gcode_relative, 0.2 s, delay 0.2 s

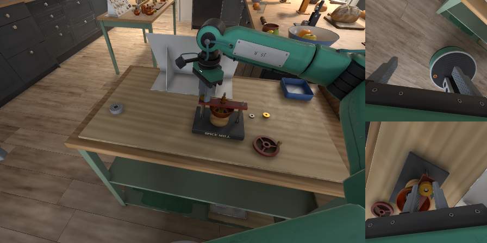R 596 -196 154, 0 0 -100, 97 26 0, 26. L 436 420 191, 0 0 -100, 0 -100 0, 110. Base. Camera 133 -16 530, 68 -15 -72, -21 -98 0

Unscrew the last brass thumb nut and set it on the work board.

T1 G91 G1 X0.3 Y0.0 Z0.3 A0.0 B0.0 C23.4 S0.0
